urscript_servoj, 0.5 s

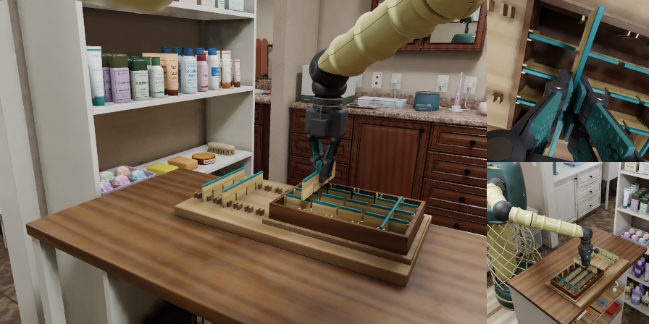R joints 106 51 54 80 -76 -68 -132, 841 -463 128, 1 0 -100, -41 -91 -1, 3. Torso joints 741. Base. Camera -4 -404 396, 95 14 -28, 15 -99 1
servoj([1.8417, 0.8946, 0.9403, 1.4028, -1.3191, -1.1865, -2.3083])
rq_move(248)
set_torso([0.741])
set_base([0.000, 0.000, 0.0000])

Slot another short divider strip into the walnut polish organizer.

servoj([1.8147, 0.8698, 0.9446, 1.3506, -1.2649, -1.2246, -2.3571])
rq_move(255)
set_base([0.000, 0.000, -0.0001])
